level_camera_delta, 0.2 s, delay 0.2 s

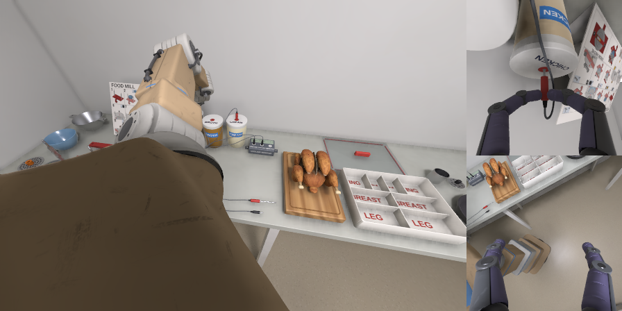R 365 233 -246, 18 85 50, 78 18 -60, 126, tips 0 -74 146, 0 74 147. L -220 451 827, -37 63 69, -88 0 -47, 7, tips 0 12 130, 0 -11 131. Base. Head 67 45. Camera 645, 0 70 71, 100 0 0

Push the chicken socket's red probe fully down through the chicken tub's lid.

R500500500 L500511500500500500493t500479484i500531473 B500500500 E499500
